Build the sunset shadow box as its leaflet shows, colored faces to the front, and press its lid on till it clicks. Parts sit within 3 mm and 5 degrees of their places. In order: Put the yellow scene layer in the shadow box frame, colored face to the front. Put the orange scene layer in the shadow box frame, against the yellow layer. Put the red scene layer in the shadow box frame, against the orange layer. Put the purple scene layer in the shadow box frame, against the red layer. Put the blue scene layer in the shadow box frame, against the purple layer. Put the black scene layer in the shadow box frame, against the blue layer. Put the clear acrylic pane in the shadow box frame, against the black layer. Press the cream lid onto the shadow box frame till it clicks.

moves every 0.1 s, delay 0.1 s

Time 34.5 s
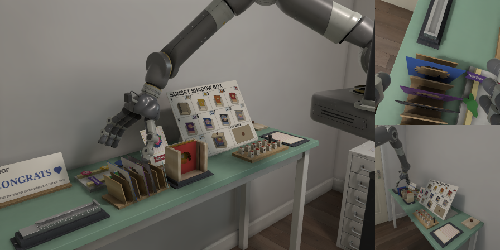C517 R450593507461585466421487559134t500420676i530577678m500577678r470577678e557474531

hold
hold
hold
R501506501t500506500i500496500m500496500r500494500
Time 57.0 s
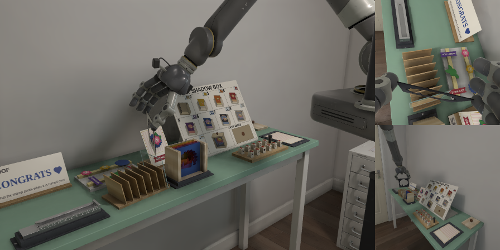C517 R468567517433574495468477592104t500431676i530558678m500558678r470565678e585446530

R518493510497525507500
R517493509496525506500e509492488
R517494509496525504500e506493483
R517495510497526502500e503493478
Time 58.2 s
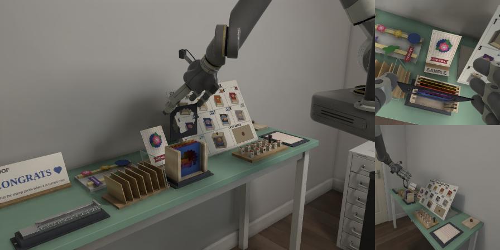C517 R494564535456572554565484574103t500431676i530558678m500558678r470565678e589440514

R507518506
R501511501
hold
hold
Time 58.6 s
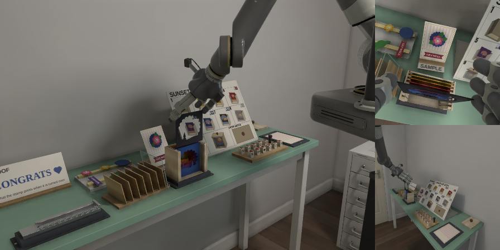C517 R497570538457572555566484573103t500431676i530558678m500558678r470565678e586442515

R500503500501500500500
R500505500
R500504500
R501502500
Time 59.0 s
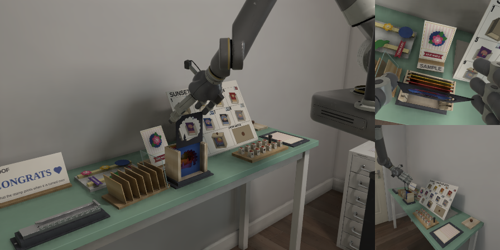C517 R497571538457572555566483573103t500431676i530558678m500558678r470565678e585443515

hold
hold
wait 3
R499500501
hold
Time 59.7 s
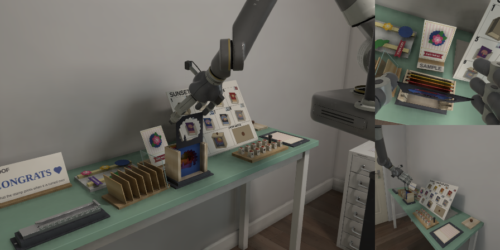C517 R498572538457572555566483573103t500431676i530558678m500558678r470565678e584443515

R500501500
R500503500
R500506500
R500509500
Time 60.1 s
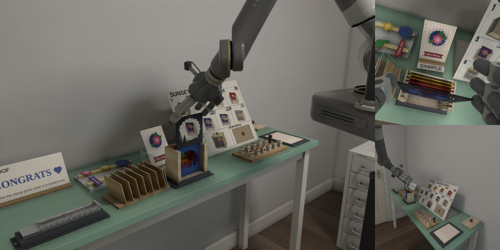C517 R497572538457572555566483573103t500431676i530558678m500558678r470565678e584444516

R501513500
R501519500
R501524500
R500526500
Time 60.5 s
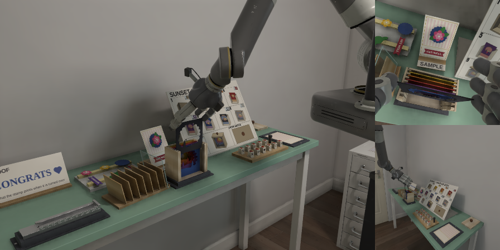C517 R497579538457572555566483573103t500431676i530558678m500558678r470565678e579447516

R500525500
R500524500
R500523500t500504500r500495500
R501517500t500501500r500498500
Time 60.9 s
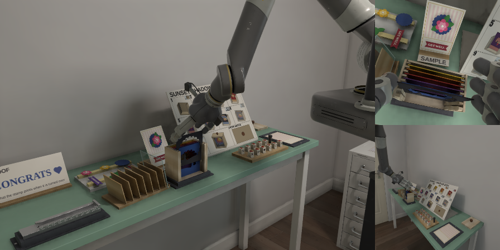C517 R497590538457572555566483573103t500431676i530558678m500558678r470565678e571454517

R501510500t500499500i500501500m500501500r500501500
R501504500t500498500i500503500m500503500r500502500
Rt500496500i500504500m500504500r500503500
Rt500495500i500505500m500505500r500504500
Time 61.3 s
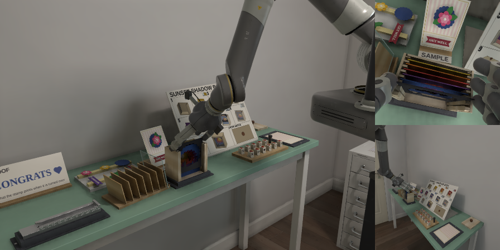C517 R497595538457571555566483573105t500430676i530559678m500559678r470567678e567457517

Rt500490500i500515500m500515500r500511500
Ri500516500m500516500
Rr500506500
Rt500498500
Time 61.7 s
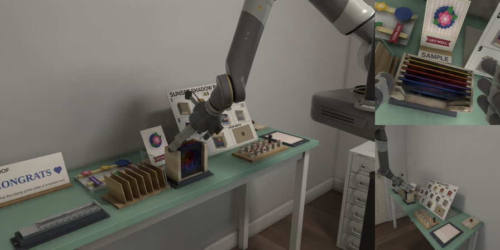C517 R497595538457572555566483573128t500421676i530573679m500573679r470576678e567457517

R500500500
hold
R500499500t500501500
R499493499500498500500t500501500
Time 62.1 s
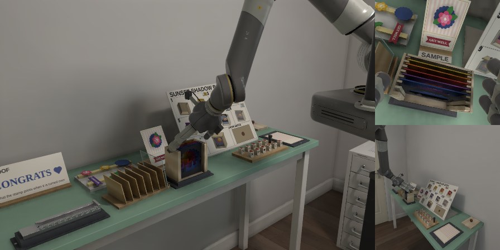C517 R497595538457572555566483573134t500420676i530577678m500577678r470577678e567457517

R496487498500495499500
R491483495499488498500
R485484493498481496500
R482487492498476496500
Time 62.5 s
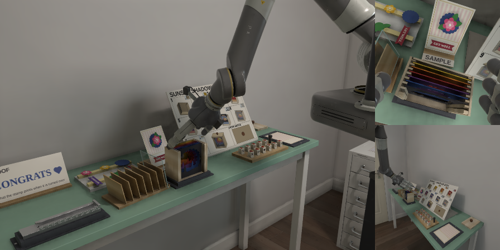C517 R495591537453572551558482579133t500420676i530577678m500577678r470577678e571453518

R481490491498474496500e516492519
R482492491499473495500e513495519
R482493491500473496500
R482495491500473497500
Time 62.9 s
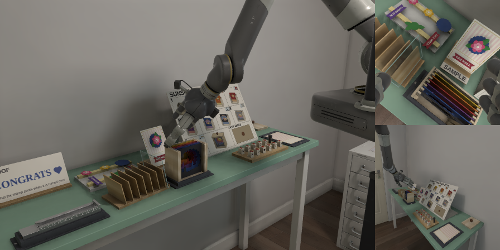C517 R487586532444577530523480595133t500420676i530577678m500577678r470578678e578450525

R482497491500473497500
R481498492500473497500
R481499491501473497500
R480500491500474497500
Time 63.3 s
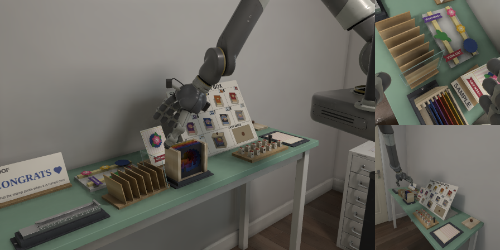C517 R479585528440580507482479596133t500420676i530577678m500577678r470578678e579450531

R480502491500474496500
R479504492499473496500
R479507492498474496500
R482511494497477496500
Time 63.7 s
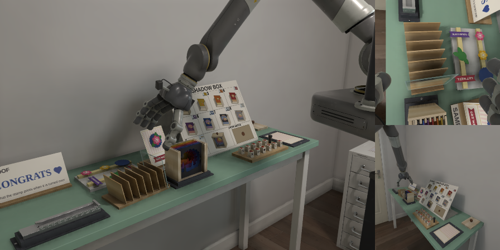C517 R470585523447583484444480580133t500420676i530577678m500577678r470578678e574456535

R487515495497481497500
R493515498498487498500
R498513501498493499500
R500507501499497500500
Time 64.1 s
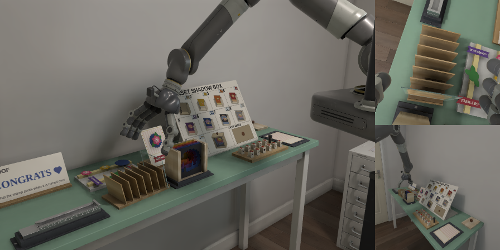C517 R464591520459585467422486561133t500420676i530577678m500577678r470578678e567467541

R500502501
hold
hold
R501506500t500504500i500497499m500497499r500495500
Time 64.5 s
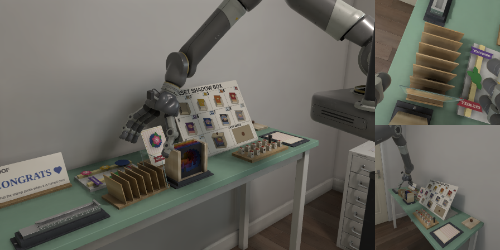C517 R464593521460585465420486559133t500420676i530577678m500577678r470578678e566469543

R502512501t500505500i500496499m500496499
R502515502i500496500m500496500r500495500
R502515502t500500501i500499500m500499500r500499500
R502514502t500503501i500498501m500497501r500497501
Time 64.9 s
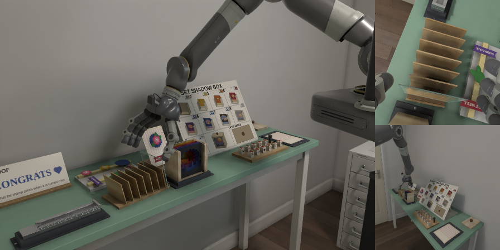C517 R465598521460585465421487559125t500425676i530574678m500574678r470573678e565472544

R502510502t500505500i500494500m500494500r500495500
Rt500511500i500488500m500488500r500488500
Rt500510500i500489500m500488500r500489500
Rt500508500i500488500m500488500r500488500
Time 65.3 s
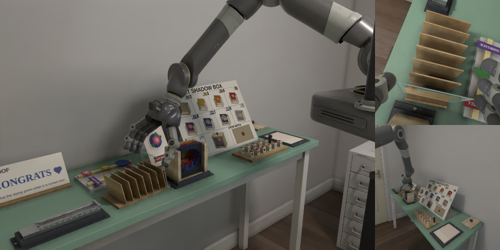C517 R465602522460585465421487559114t500429676i530567678m500567678r470567678e564474546

Rt500497500i500501500m500501500r500498500
R500500500500500499500t500499500i500502500m500502500r500497500
hold
Rt500507500i500496500m500497500r500494500
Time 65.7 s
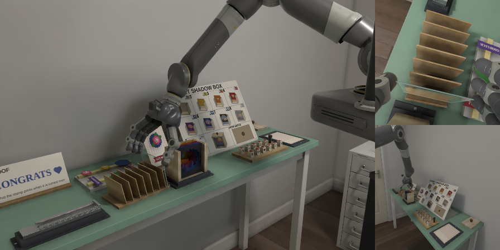C517 R465602522460585465421487559109t500429676i530561678m500561678r470565678e564474546

R500498500m500496500
R499491499t500507500i500496500m500496500r500494500
R497481497r500493501
R496467495t500505501r500492501
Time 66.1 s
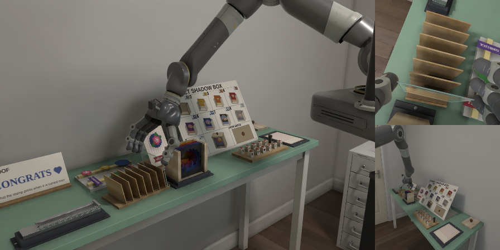C517 R465601522460585465421487559103t500431676i530558678m500558678r470565677e564473545

R496456494i500499500
R501453497500501501500
R507456500501503501500
R513467502502512504500
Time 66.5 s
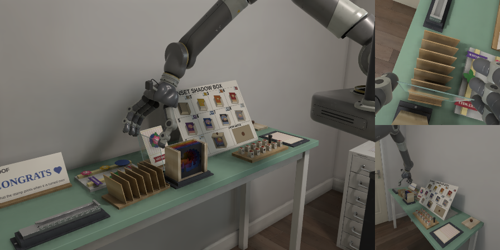C517 R464583520459585466421486560103t500431676i530557678m500557678r470565678e569463540

R517479502503520508500
R518487503502524509500
R517490504501524509500
R516492504500524508500
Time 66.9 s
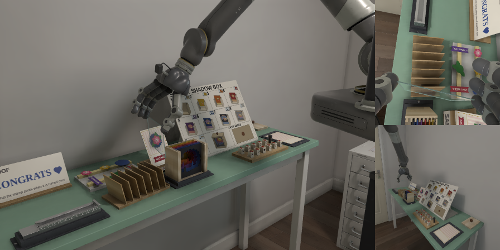C517 R470572521444581481441477578102t500431676i530557678m500557678r470565678e582450534

R515493504499525508500
R515493504498525507500
R514493504497525506500e507494495
R513494503496525505500e503495490
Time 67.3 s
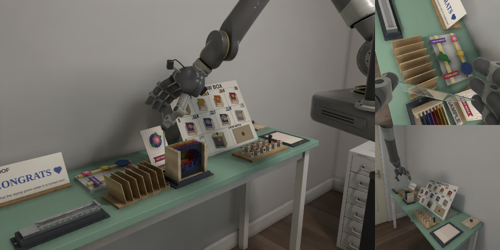C517 R478568524431572507483475595102t500431676i530557678m500557678r470565678e590444533

R513494505496525504500e501494483
R513493504496525503500
R513494504496526502500
R513494506497526501500
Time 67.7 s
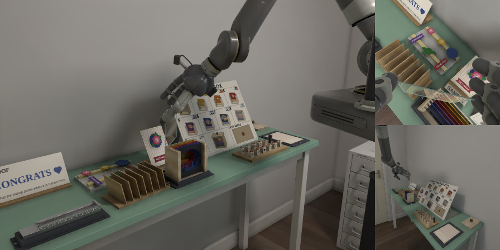C517 R483565526433570526517481597102t500431676i530557678m500557678r470565678e591442527

R513494506498526499500
R514494508499526498500
R516497509499525498500
R519505513500516498500
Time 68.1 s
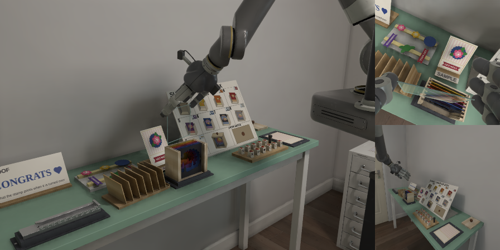C517 R490563530448571547554485583102t500431676i530557678m500557678r470565678e589441520

R521513516501507498500
R515516512
R506516504
R501511500
